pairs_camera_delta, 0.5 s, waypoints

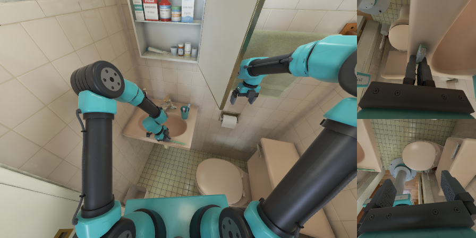R 354 -102 669, 0 66 75, 100 -3 2, 94. L -75 141 829, 48 62 63, 25 -78 58, 8. Camera 711, 0 -67 -75

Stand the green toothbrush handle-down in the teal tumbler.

R: position x=+0 y=+0 z=+0 | L: position x=+1 y=-53 z=-29 rotation rx=+12.0 ry=+3.0 rz=+8.3 grip=-8
